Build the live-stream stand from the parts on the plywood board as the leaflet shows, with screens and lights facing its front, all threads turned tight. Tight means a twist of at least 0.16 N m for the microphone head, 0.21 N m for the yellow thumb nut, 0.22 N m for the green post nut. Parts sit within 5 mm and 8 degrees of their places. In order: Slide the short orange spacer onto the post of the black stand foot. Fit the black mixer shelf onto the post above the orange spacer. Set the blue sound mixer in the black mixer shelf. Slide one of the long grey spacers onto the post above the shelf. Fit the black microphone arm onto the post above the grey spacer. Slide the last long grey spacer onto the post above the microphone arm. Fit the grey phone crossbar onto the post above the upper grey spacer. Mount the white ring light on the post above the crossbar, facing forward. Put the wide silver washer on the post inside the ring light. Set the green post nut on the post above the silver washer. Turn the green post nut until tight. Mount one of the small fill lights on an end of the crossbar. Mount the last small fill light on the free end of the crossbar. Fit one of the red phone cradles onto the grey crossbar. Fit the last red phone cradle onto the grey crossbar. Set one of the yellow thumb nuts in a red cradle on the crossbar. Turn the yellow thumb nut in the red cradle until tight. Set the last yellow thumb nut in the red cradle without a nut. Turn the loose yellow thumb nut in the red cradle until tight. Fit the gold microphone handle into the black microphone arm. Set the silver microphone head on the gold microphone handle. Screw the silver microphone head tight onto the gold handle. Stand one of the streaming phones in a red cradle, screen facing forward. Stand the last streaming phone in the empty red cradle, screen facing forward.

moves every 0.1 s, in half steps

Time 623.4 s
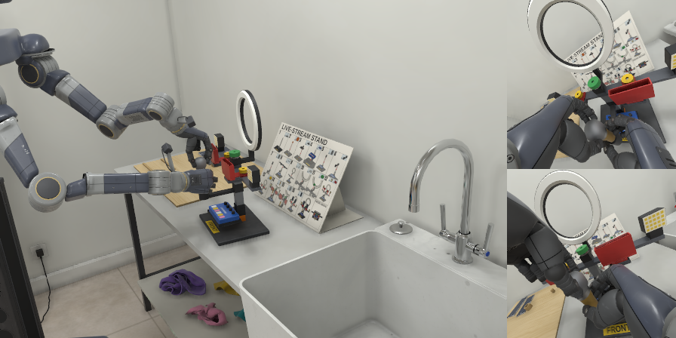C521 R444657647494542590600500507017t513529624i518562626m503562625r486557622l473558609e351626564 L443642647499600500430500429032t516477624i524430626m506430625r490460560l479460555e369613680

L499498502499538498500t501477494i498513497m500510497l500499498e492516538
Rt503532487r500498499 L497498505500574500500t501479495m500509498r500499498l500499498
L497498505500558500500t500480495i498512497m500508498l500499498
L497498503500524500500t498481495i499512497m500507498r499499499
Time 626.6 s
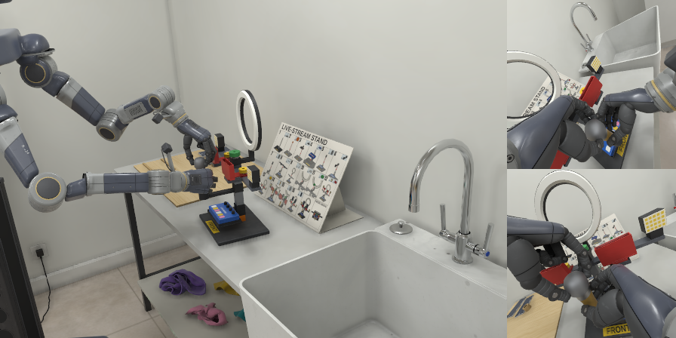C521 R444657647495543590600499506017t516529624i522560626m503561624r487557621l473558609e351626564 L444642648500600501404499528032t517477624i524430626m506431625r490457556l478458551e362621700

Rt499525491i498486494m501495498r500499500 Lt495484496i499510498m501506498
Rt499509498i499495499m500498500 Lt498495499i500503499m500502499
Rt500499500i500501500m500501500r500501500l500501500 Lt500501500i500499500m500499500
Rt500498499i501502500m500502500r500503500l500503500 Lt500502500i500498500m500498500
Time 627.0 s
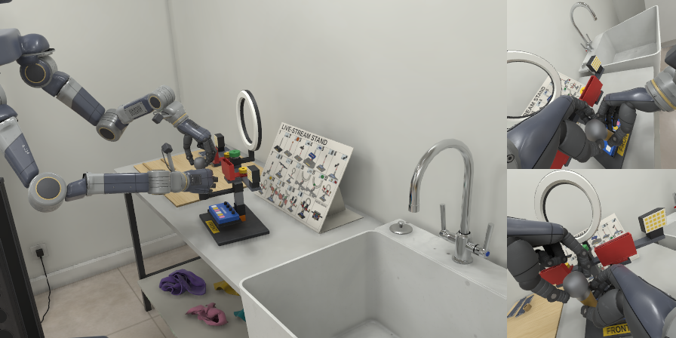C521 R444657647494543590600500506020t516527625i522562626m503562624r487557621l473558609e351626564 L444642648500600501404499528035t518479624i524428626m506429625r490457556l478458551e362621700

Rt500497500i500503500m500503500r500504500l500504500 Lt499503500i500497500m500497500
Rt500497500i500503500m500504500r500505500l500505500 Lt499504500i500496500m500496500
Rt500491500i500513499m500511500r499516501l498516500 Lt498507500i500492500m500493500r500502503l501502502
Rt500493500i499512499m501511501r500517501l499515500 Li499494500r500503504l500501502
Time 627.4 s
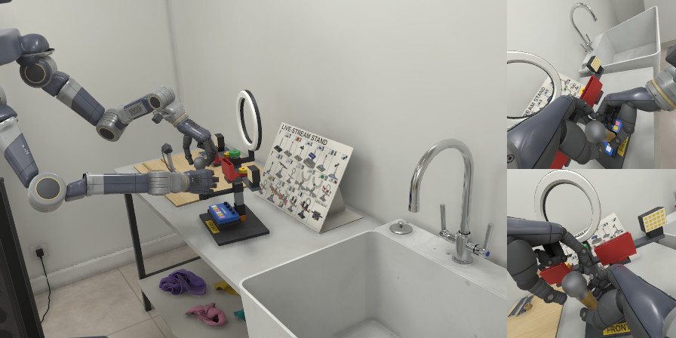C521 R444657647494542590600500507034t515521625i523570626m503570624r487566621l472569610e351626564 L444642648500600501404500528047t517485625i524422626m506424625r490458557l478459552e362621701

Rt500496500i499508500m501507501r500516501l501511500 Lt498503500r500501505l501502506
Ri499502500r501506500l501504500 Lt499500500i499500499m500498500r500501503l500501503
R498496499r501501500 L496498499r500500502
R498492492 L496490499r500500502l500501503e508492506
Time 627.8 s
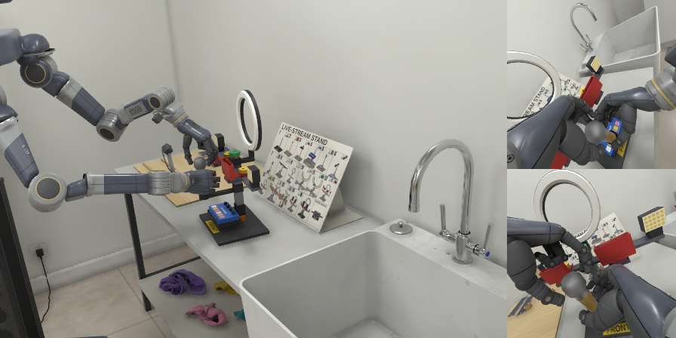C521 R444657647494542590600500507041t515519625i521575625m504574625r488576621l472577610e351626564 L443642648500600501404500529050t515486624i523421625m506421625r490460561l478460556e362621701

R497488482r500499500 L496480499r500500502l501501503
R499486473 L498472501r500500502
R502484468 L498468501r500500502l500500502
R500480463 L498460501r500500502
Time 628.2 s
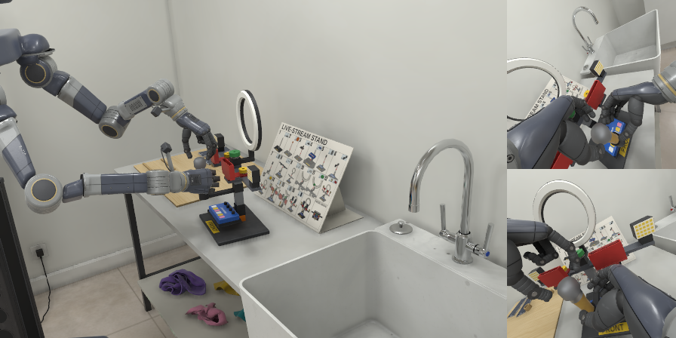C521 R444654641494542590600500507040t515519625i521575625m504574625r487575621l472577610e350626561 L444636648500600501404500528050t515486624i523421625m506421625r490459564l479461559e364619701

R501478458 L496456501r500500502
R501482465e500490479 L498462499
R499486475 L498472499
R496492487
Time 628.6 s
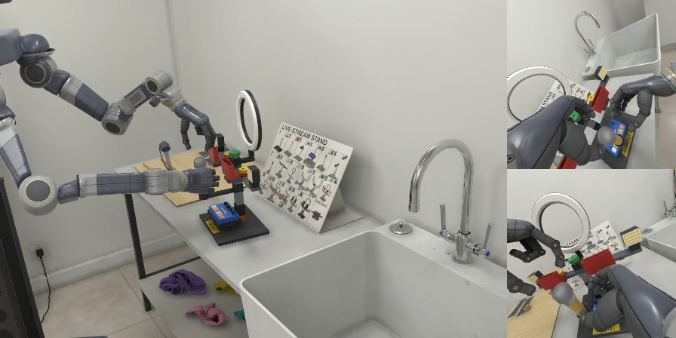C521 R445651633494542590600500507040t515519625i521575625m504574625r487575621l472577610e349625557 L444629648500600501404500528050t515486624i523421625m506421625r490459566l478461560e367615701

L497494503
L497498503
R499498502
R498496499 L497500503t500504500i500495500m500496500
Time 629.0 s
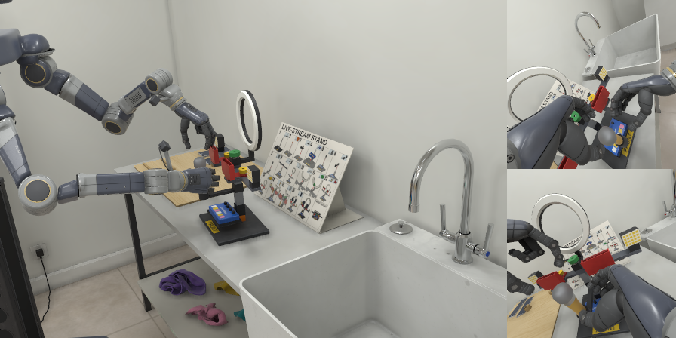C521 R445650633494542590600500507040t515519625i521575625m504574625r487575621l472577610e349625556 L443629648500600501404500528050t515486624i523421625m506421625r490459566l478461560e367615701

R489488491498498499500 L492502517500496500500t500513500i500487500m500487500
R477478477494498500500 L487502535500490500500t500517500i500484500m500483500
R465464462491496498500 L478504556500482500500i500487500
R453452451487494499500 L471504574500476500500
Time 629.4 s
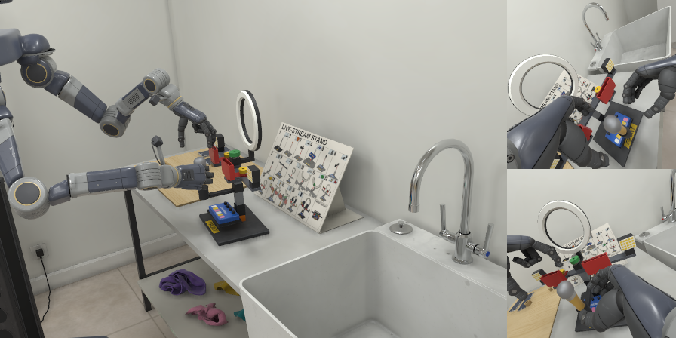C521 R439645627492547588600500509040t515519625i521575625m504574625r487575621l472577610e345624551 L440630657500600501402500519083t515502625i523404625m506404625r490459566l478461560e364618704

R447442442483494498500 L469506581500470500500
R443438437479492498500e470470438 L469506583500464500500
R441438435477490498500e474460437 L470506581500464500500
R441440435474488497500e475458440 L473506576500464500500
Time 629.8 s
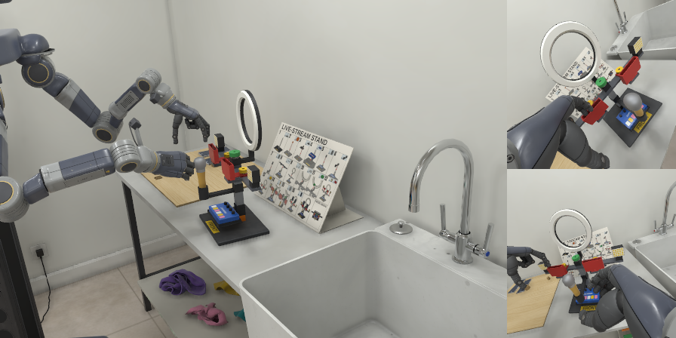C521 R427632612489561579599500514040t515519625i521575625m504574625r487575621l472577610e337618538 L434631675500600500400500492085t515503624i523403625m506403625r490459566l478461560e355625708

R443438435474488495500e477454446 L474506571501462502500
R443438435472486495500 L474504570501462502500
R441436437472486495500 L475504567502464499500
R439436438471488493500 L475506567502464499500e482508511
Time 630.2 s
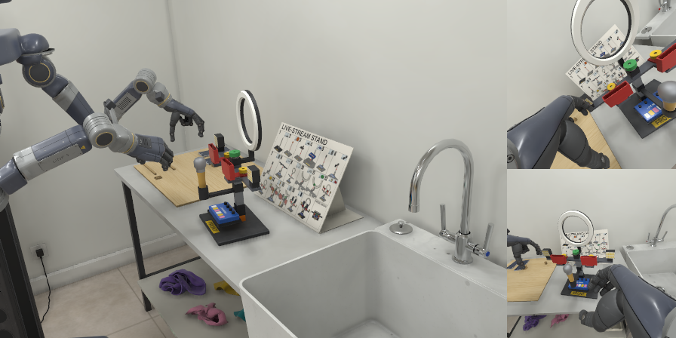C521 R415620597486576563597499523040t515519625i521575625m504574625r487575621l472577610e331608526 L429632690500600500407500464085t515503624i523403625m506403625r490459566l478461560e349628710

R439436438471488493500 L473504568501464502500
R441436437471486493500 L474504570501464502500
R442438439471486493500e471440464 L474506571500464500500
R441438437473486491500e466438468 L473506574500464500500
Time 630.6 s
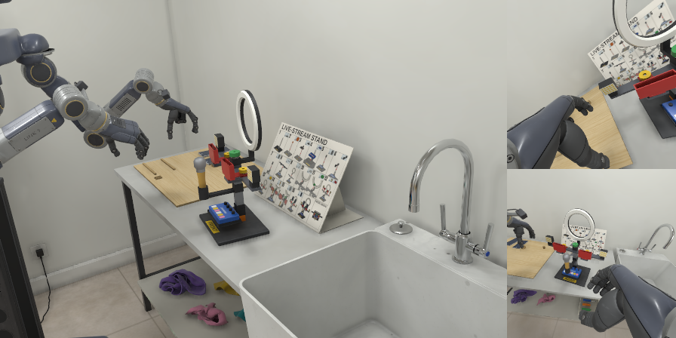C521 R402607582486589543595500531040t515519625i521575625m504574625r487575621l472577610e324597518 L423634705500600500420500440085t515503624i523403625m506403625r490459566l478461560e344630712

R439438438475488490500 L472504578501464502500
R439438438475488492500 L469506581501464502500
R439438438478488494500 L469506583502468499500
R439438438479490493500 L472506578502472499500
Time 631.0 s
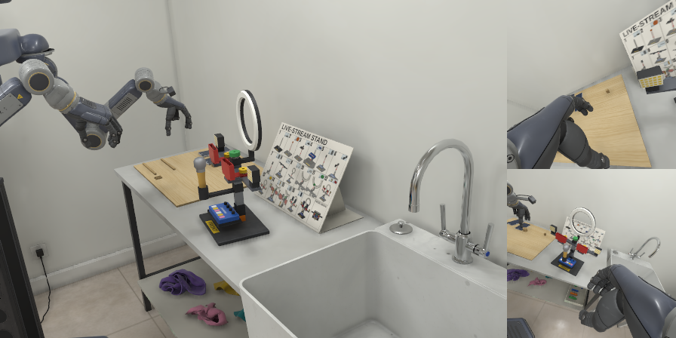C521 R389594567489596526592500538040t515519625i521575625m504574625r487575621l472577610e314587513 L417635723500600500438500421085t515503624i523403625m506403625r490459566l478461560e340632713

R445442443483492492500 L477504560500482500500
R450448447486492495500e461470494 L485502542500490500500
R462460459491494496500e468474496 L491500521500494500500
R474472474495496497500 L496500507
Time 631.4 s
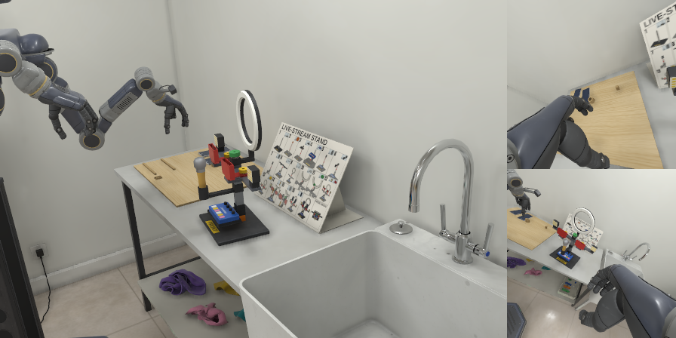C521 R380584557493598516591500542040t515519625i521575625m504574625r487575621l472577610e304581512 L414636731500600499444499417085t515503624i523403625m506403625r490459566l478461560e338632714

R486486487
hold
hold
hold
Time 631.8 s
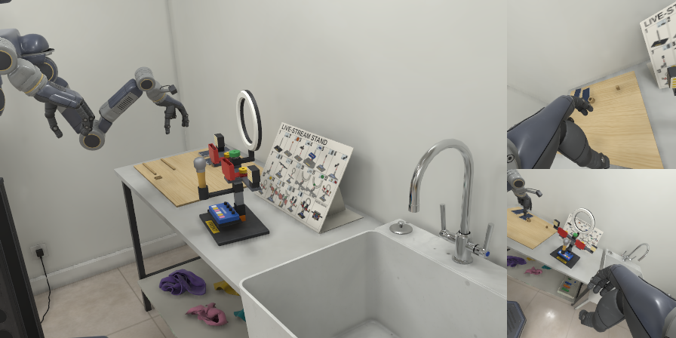C521 R379583556493598516590500543040t515519625i521575625m504574625r487575621l472577610e303580512 L414636731499600500444499417085t515503624i523403625m506403625r490459566l478461560e338632714

hold
hold
B500503498
B500511493
B500523487
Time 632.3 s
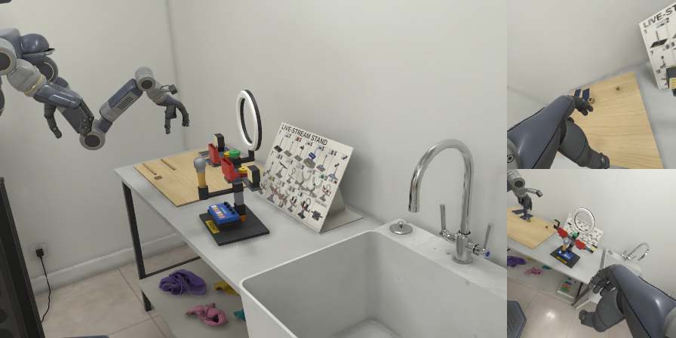C521 R378584556493598516591500542040t515519625i521575625m504574625r487575621l472577610e302580514 L415635731499600500444500417085t515503624i523403625m506403625r490459566l478461560e339632716

L498502509500500500500 B500535480
B500545474
B500553470
B500558467
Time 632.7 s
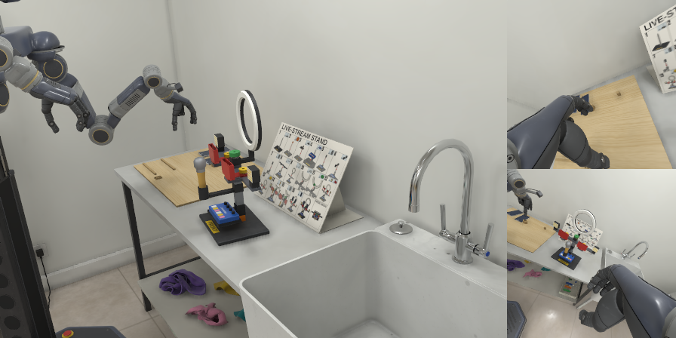C521 R372583570494598517594500535040t515519625i521575625m504574625r487575621l472577610e293580532 L422636741499600500438500422085t515503624i523403625m506403625r490459566l478461560e344632731

B500561465
B500561465
B501558466
B501553469
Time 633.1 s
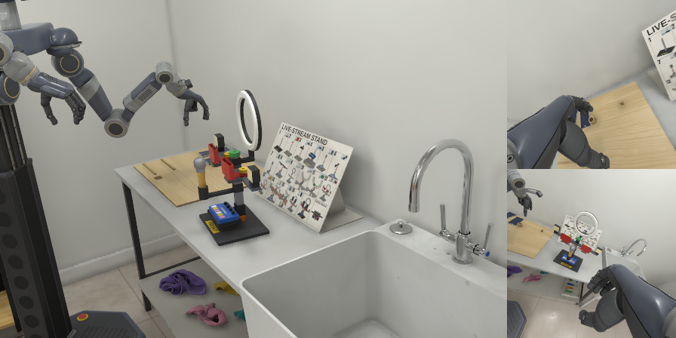C521 R365583588496598517597500525040t515519625i521575625m504574625r487575621l472577610e282580559 L433636753499600500430500429085t515503624i523403625m506403625r490459566l478461560e355632751

B500547473
B500538478
B500526484
R496500493500500500500 B500514492
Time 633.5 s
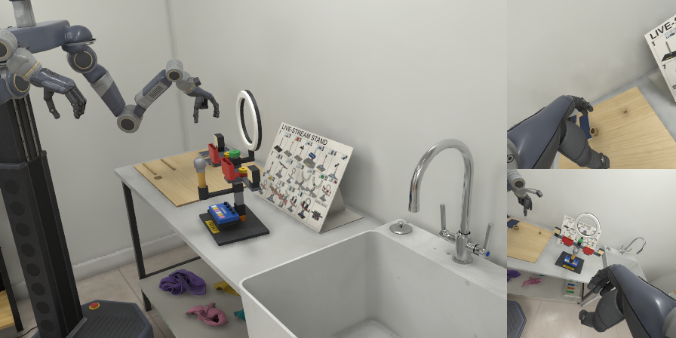C521 R362583601497599517598500518040t515519625i521575625m504574625r487575621l472577610e277580577 L441636761499600500425499434085t515503624i523403625m506403625r490459566l478461560e363632764

R495502489
hold
hold
hold
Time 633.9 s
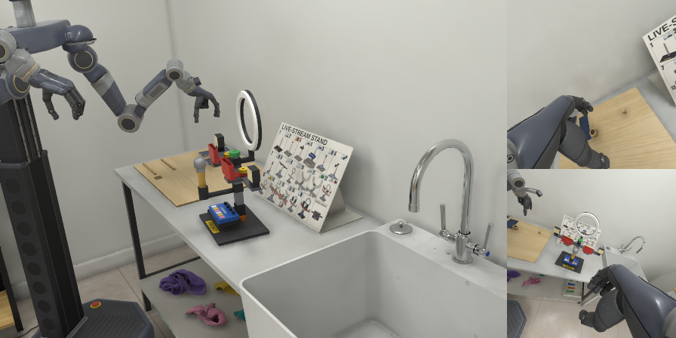C521 R361584600497598517598500517040t515519625i521575625m504574625r487575621l472577610e277580578 L441635760499600500425500434085t515503624i523403625m506403625r490459566l478461560e363632764

hold
hold
hold
hold
